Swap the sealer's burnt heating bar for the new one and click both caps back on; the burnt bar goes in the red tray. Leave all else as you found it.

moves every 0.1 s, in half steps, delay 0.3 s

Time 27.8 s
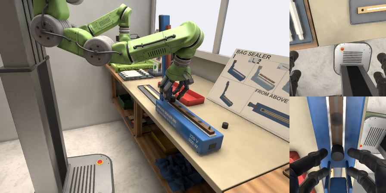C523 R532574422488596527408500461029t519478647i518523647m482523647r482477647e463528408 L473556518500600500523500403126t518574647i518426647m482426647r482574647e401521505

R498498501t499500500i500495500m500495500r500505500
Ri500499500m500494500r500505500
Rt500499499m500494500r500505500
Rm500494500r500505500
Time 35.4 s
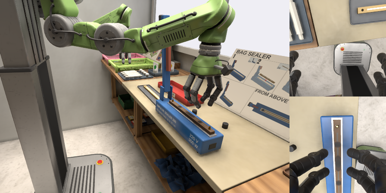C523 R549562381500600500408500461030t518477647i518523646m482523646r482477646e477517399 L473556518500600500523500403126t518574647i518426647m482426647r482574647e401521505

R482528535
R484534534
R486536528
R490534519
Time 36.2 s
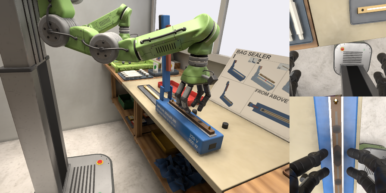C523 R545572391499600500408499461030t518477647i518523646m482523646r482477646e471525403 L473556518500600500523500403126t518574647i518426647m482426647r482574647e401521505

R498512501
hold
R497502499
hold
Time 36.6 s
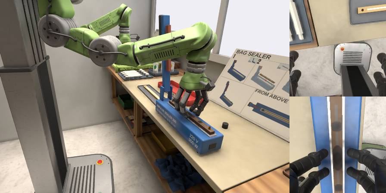C523 R544577392499600500408499461030t518477647i518523646m482523646r482477646e470527404 L473556518500600500523500403126t518574647i518426647m482426647r482574647e401521505

hold
R498486501
R498472501
R498462501499500498500
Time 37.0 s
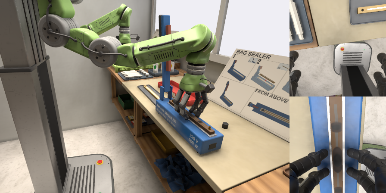C523 R544578392499600500408499461030t518477647i518523646m482523646r482477646e469528404 L473556518500600500523500403126t518574647i518426647m482426647r482574647e401521505

R498460501
R498466501
R498476501
R498488501
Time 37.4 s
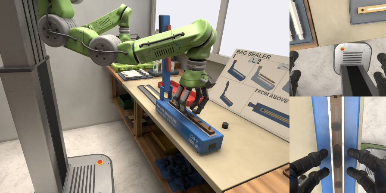C523 R544574392500600500408500461030t518477647i518523646m482523646r482477646e469526404 L473556518500600500523500403126t518574647i518426647m482426647r482574647e401521505

hold
hold
hold
R503480489
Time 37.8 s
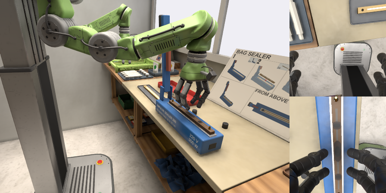C523 R544569392500600500408500461030t518477647i518523646m482523646r482477646e470524404 L473556518500600500523500403126t518574647i518426647m482426647r482574647e401521505

R507462476
R514456463
R517464456
R517480459
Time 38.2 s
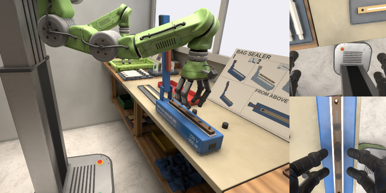C523 R545566391500600500408500461030t518477647i518523646m482523646r482477646e470523404 L473556518500600500523500403126t518574647i518426647m482426647r482574647e401521505

R511496469
R505502484
hold
hold
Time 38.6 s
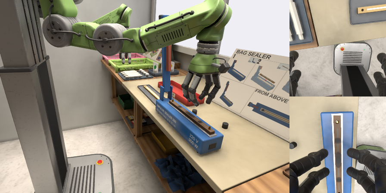C523 R549561382500600500408500461030t518477647i518523646m482523646r482477646e475517400 L473556518500600500523500403126t518574647i518426647m482426647r482574647e401521505

hold
hold
hold
hold
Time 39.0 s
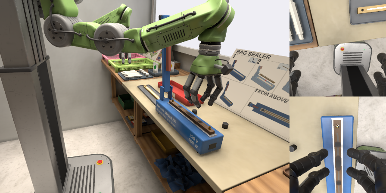C523 R549561381500600500408500461030t518477647i518523646m482523646r482477646e476517399 L473556518500600500523500403126t518574647i518426647m482426647r482574647e401521505

hold
R492508514502500499500
R485518526
R482526535
R483530536
R484534534
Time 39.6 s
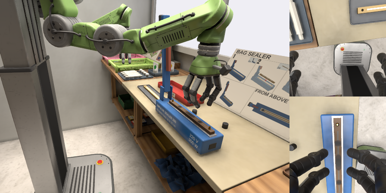C523 R548563383500600500408501461030t518477647i518523646m482523646r482477646e476518399 L473556518500600500523500403126t518574647i518426647m482426647r482574647e401521505

R487536527
R490536519
R493532513
R494526506
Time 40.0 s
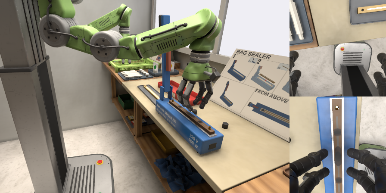C523 R545569390501600500408501461030t518477647i518523646m482523646r482477646e472523403 L472556518500600500523500403126t518574647i518426647m482426647r482574647e401521505

R496520505
R496516502
R498512501
R497508499
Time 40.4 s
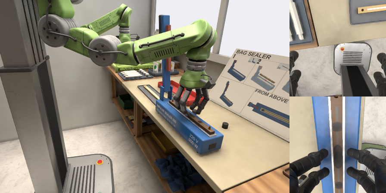C523 R544576392500600500408500461030t518477647i518523646m482523646r482477646e469527404 L473556518500600500523500403126t518574647i518426647m482426647r482574647e401521505

hold
hold
hold
hold
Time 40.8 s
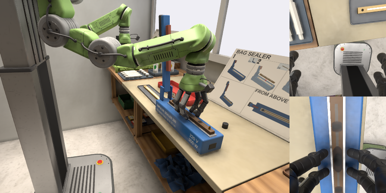C523 R544578392500600500408501461030t518477647i518523646m482523646r482477646e469528404 L473556518500600500523500403126t518574647i518426647m482426647r482574647e401521505

R498484501
R500472500
R500462500
R498462501
R498466501
R497476499499500503500
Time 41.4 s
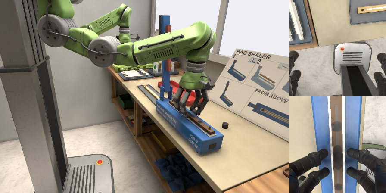C523 R544576392501600500408501461030t518477647i518523646m482523646r482477646e469527404 L473556518500600500523500403126t518574647i518426647m482426647r482574647e401521505

R499486498
hold
R498498501
hold
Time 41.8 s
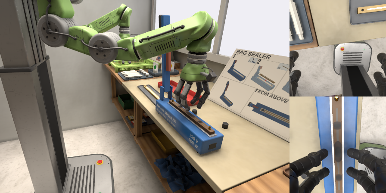C523 R544570392501600500408501461030t518477647i518523646m482523646r482477646e470524404 L473556518500600500523500403126t518574647i518426647m482426647r482574647e401521505

R497496499
R503480489
R508464477499500498500
R513460466
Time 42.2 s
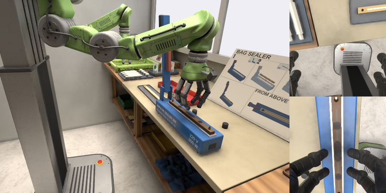C523 R544569392499600500408500461030t518477647i518523646m482523646r482477646e471523404 L473556518500600500523500403126t518574647i518426647m482426647r482574647e401521505

R516466457
R515480460
R511494469
R505500484
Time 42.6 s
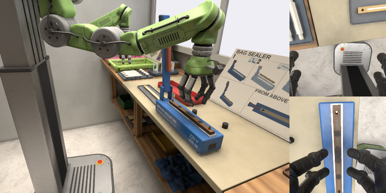C523 R546563388500600500408500461030t518477647i518523646m482523646r482477646e473520402 L473556518500600500523500403126t518574647i518426647m482426647r482574647e401521505

hold
hold
hold
R492508514
